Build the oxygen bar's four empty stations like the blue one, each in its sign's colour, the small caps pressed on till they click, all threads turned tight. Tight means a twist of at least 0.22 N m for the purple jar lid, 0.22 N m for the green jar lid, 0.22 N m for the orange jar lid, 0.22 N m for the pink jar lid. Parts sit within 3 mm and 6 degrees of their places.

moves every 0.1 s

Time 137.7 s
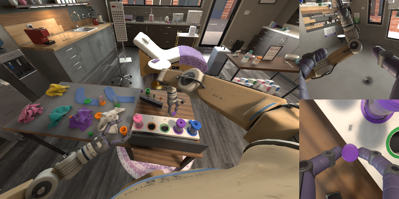C546 R544646359522595478428500431020t500483645i500520646e545559329 L470610312573500568432500573069t500543646i500458647e385588229 E478546

R506507498499500500500e512492506
R512509492e531488511
R516510488499500501500e543485512
R517511486e540486509
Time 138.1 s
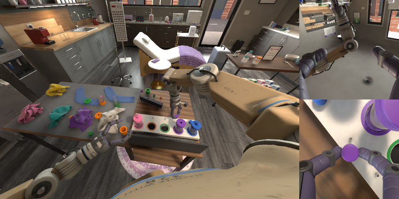C546 R549648355522595477428500431020t500483645i500520646e556557333 L470610312573500568432500573069t500543646i500458647e385588229 E478546

R512514488499500501500e524493505
R505516495e506500500
R501516501e494504499
R500515503
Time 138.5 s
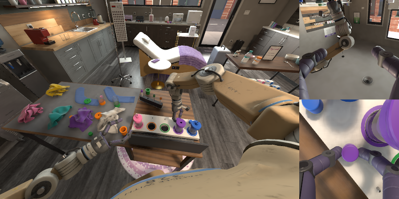C546 R552654351521595476428499431020t500483645i500519646e562557333 L470610312573500568432500573069t500543646i500458647e385588229 E478546

R500511503
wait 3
Rt500511496i500483494
Rt500504499i500494498
Rt500499500i500501500
